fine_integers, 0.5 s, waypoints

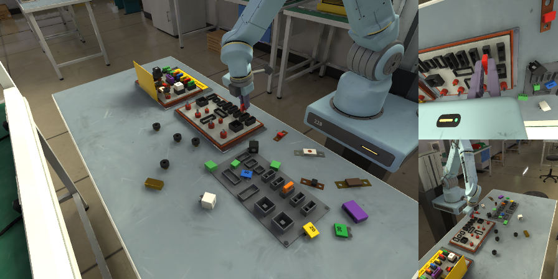R 394 -192 86, -21 0 -98, -1 100 1, 8. Base. Camera 871 320 533, -41 -64 -65, -81 58 -6
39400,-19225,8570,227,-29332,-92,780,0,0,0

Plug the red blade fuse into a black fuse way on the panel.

39391,-19266,6832,129,-29315,-390,0,3,22,-1
